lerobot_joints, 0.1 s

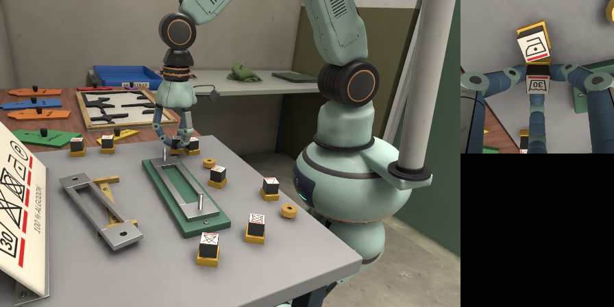R joints -6 15 113 -1 43 -56, 415 43 34, 0 0 -100, 46 89 0, 20, tips 0 -19 146, 18 11 146, -13 7 145. Torso joints 228. Base. Camera 443 774 323, -20 -90 -39, -98 19 8
{"j1.pos": -5.5, "j2.pos": 15.0, "j3.pos": 112.7, "j4.pos": -1.0, "j5.pos": 42.7, "j6.pos": -56.2, "grip.pos": 14, "thumb_x.pos": 0.0, "thumb_y.pos": -19.3, "thumb_z.pos": 145.6, "index_x.pos": 17.7, "index_y.pos": 10.8, "index_z.pos": 145.5, "middle_x.pos": -12.5, "middle_y.pos": 7.0, "middle_z.pos": 145.0, "t1.pos": 227.9, "forward.pos": 0.0, "left.pos": 0.0, "turn_left.pos": 0.0}

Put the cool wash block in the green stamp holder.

{"j1.pos": -6.2, "j2.pos": 12.6, "j3.pos": 111.4, "j4.pos": -1.1, "j5.pos": 46.5, "j6.pos": -56.0, "grip.pos": 4, "thumb_x.pos": 0.0, "thumb_y.pos": -2.3, "thumb_z.pos": 137.2, "index_x.pos": -3.1, "index_y.pos": -1.9, "index_z.pos": 133.0, "middle_x.pos": 6.4, "middle_y.pos": -4.0, "middle_z.pos": 132.2, "t1.pos": 228.0, "forward.pos": 0.0, "left.pos": -0.2, "turn_left.pos": 0.0}
